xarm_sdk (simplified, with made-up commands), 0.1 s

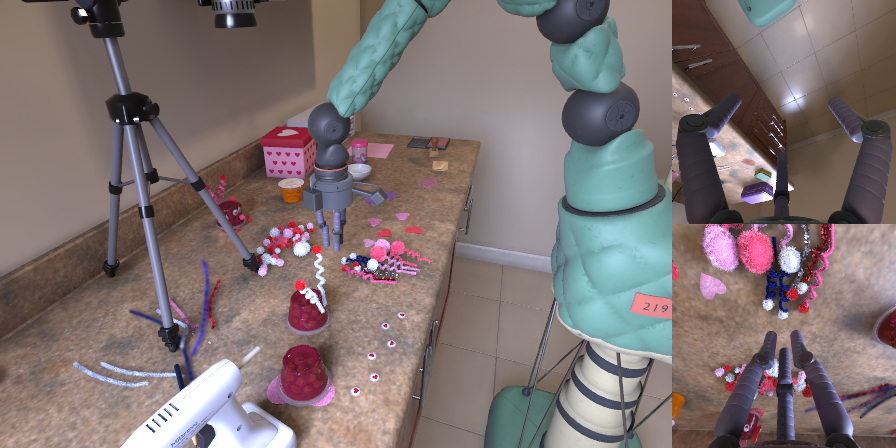R 235 -629 52, 0 0 -100, 78 63 0, 20. L 491 -63 292, 0 0 -100, 0 100 0, 102. Camera 877 -346 482, -80 -35 -48, -38 93 -4
right.set_servo_cartesian([234.8, -628.5, 52.4, 179.8, 0.1, 128.7])
right.set_gripper_position(165)
left.set_servo_cartesian([491.4, -63.3, 291.6, 179.9, -0.1, 179.9])
left.set_gripper_position(850)

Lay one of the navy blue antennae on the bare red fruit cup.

right.set_servo_cartesian([233.2, -629.8, 52.2, 180.0, 0.2, 128.7])
left.set_servo_cartesian([491.4, -63.4, 291.6, 179.9, -0.1, 179.9])
